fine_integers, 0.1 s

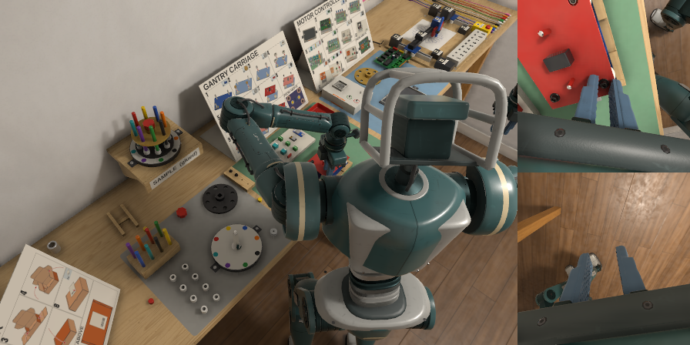R 458 -520 975, 0 1 -100, -30 -95 -1, 30. L 354 65 910, 1 1 -100, -97 -23 -1, 15. Base. Camera -473 318 1946, 62 -2 -78, -3 -100 0
45768,-52043,97470,-30951,4800,17,3044,35422,6540,90983,-24567,19392,-73,1479,0,0,0

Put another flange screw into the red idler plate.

45776,-52057,97446,-30952,4801,18,3044,35422,6539,92383,-24593,19352,-70,2199,-13,-22,3
